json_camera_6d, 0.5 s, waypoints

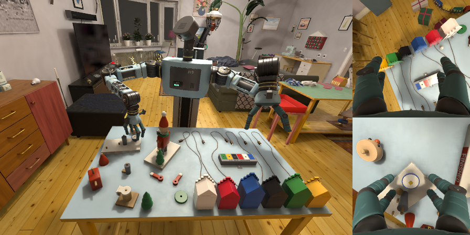R -240 95 905, -6 88 48, 82 31 -48, 68, tips 19 -42 131, 19 42 131, -19 42 131, -19 -42 131. L 337 35 589, -2 100 2, -90 -3 44, 112, tips 19 66 131, 19 -66 131, -19 -66 131, -19 66 131. Base. Camera 607, 5 -87 -49
{"right": {"position": [-0.240, 0.095, 0.905], "rotation": [0.567, -0.366, 0.738, 0.822, 0.312, -0.477], "gripper": 0.068, "thumb": [0.019, -0.042, 0.131], "index": [0.019, 0.042, 0.131], "middle": [-0.019, 0.042, 0.131], "ring": [-0.019, -0.042, 0.131]}, "left": {"position": [0.337, 0.035, 0.589], "rotation": [-0.437, 0.014, -0.899, -0.899, -0.027, 0.436], "gripper": 0.112, "thumb": [0.019, 0.066, 0.131], "index": [0.019, -0.066, 0.131], "middle": [-0.019, -0.066, 0.131], "ring": [-0.019, 0.066, 0.131]}, "base": [0.000, 0.000, 0.000]}

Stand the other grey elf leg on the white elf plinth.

{"right": {"position": [-0.231, 0.084, 0.806], "rotation": [0.315, -0.278, 0.907, 0.943, 0.198, -0.266], "gripper": 0.067, "thumb": [0.018, -0.042, 0.131], "index": [0.019, 0.041, 0.131], "middle": [-0.019, 0.041, 0.131], "ring": [-0.019, -0.041, 0.131]}, "left": {"position": [0.338, 0.035, 0.589], "rotation": [-0.437, 0.014, -0.900, -0.899, -0.028, 0.436], "gripper": 0.112, "thumb": [0.019, 0.066, 0.131], "index": [0.019, -0.066, 0.131], "middle": [-0.019, -0.066, 0.131], "ring": [-0.019, 0.066, 0.131]}, "base": [0.000, 0.000, 0.000]}
